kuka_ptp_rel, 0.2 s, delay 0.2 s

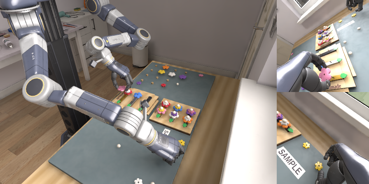R joints 31 62 -67 39 77 -47 -19, 688 -240 44, -4 17 -98, 96 29 1, 20, tips 17 23 106, 17 71 108, 6 44 74, -10 40 66, -22 39 59. L joints 3 54 -92 107 20 -114 108, 363 -25 103, 0 0 -100, -96 -28 0, 34, tips 15 -22 124, 24 -70 125, 6 -71 125, -10 -43 56, -22 -42 51. Torso joints 569. Base. Camera 798 -617 614, -40 69 -60, 88 48 -3

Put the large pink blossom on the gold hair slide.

R: GRIP(20.3)
L: PTP_REL {A1 0.18, A2 -0.03, A3 -0.09, A4 0.09, A5 -0.05, A6 0.04, A7 -0.05}
L: GRIP(18.9)
